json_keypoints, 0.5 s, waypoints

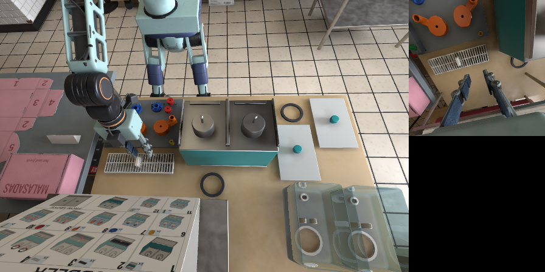R 675 2 198, 12 2 -99, -2 100 2, 38. Base. Camera 882 261 780, -41 -8 -91, -4 100 -7
{"arm": {"points": [660.2, -0.6, 316.9, 675.3, -27.4, 197.4, 674.4, 30.6, 198.3]}, "base": [0.0, 0.0, 0.000]}

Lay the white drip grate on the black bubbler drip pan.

{"arm": {"points": [660.6, -0.9, 316.5, 675.6, -27.7, 196.9, 674.7, 30.3, 197.8]}, "base": [-19.4, -59.5, -0.002]}
